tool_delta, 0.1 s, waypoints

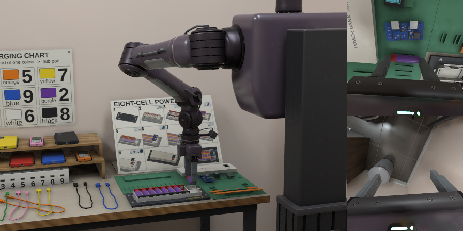R 498 403 2008, 0 100 0, -66 0 75, 110. L 54 549 1787, 0 100 0, 26 0 -96, 64. Base. Camera 576, 0 18 98, 100 1 0

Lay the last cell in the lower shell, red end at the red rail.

R500500500 L500500490500500499489 B500500500
